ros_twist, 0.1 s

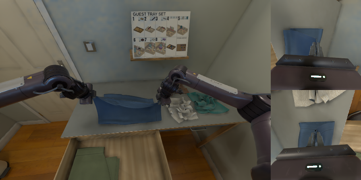R 550 -173 950, 26 4 -97, -96 -14 -26, 8. L 534 270 1029, 57 7 -82, 82 9 57, 3. Base. Head 0 43. Camera 140 0 1456, 73 0 -69, 0 -100 0

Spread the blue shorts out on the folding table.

right_twist: {linear: {x: -0.051, y: 0.013, z: -0.002}, angular: {x: 0.00, y: 0.00, z: 0.00}}
right_gripper: {position: 0.004}
left_twist: {linear: {x: -0.040, y: 0.005, z: -0.003}, angular: {x: 0.00, y: 0.01, z: -0.11}}
left_gripper: {position: 0.001}
cmd_vel: {linear: {x: 0.049, y: -0.020}, angular: {z: 0.02}}
head: {pan: 0.00, tilt: 0.00}
